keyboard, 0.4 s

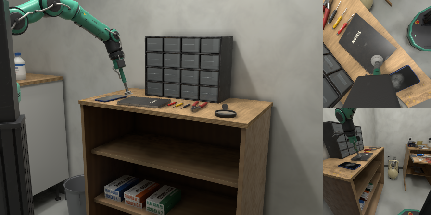R -154 276 1470, 28 95 -10, -90 22 -38, 0. Camera 1170, 0 22 97, 100 0 0

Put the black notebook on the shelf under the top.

> d4 f22 s3 i1 j3
